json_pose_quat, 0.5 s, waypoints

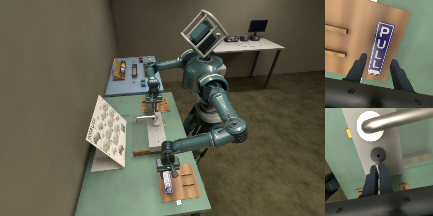R 366 41 155, 0 0 -100, 100 -1 0, 6. L 345 506 68, 0 -1 -100, 100 1 0, 47. Base. Camera 429 1019 887, -10 -80 -59, -99 13 -1
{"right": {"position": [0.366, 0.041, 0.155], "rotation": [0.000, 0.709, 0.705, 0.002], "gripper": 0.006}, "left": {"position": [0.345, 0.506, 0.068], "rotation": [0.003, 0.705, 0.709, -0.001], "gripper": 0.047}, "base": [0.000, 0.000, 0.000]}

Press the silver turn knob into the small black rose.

{"right": {"position": [0.367, 0.046, 0.151], "rotation": [-0.001, 0.709, 0.705, 0.004], "gripper": 0.000}}
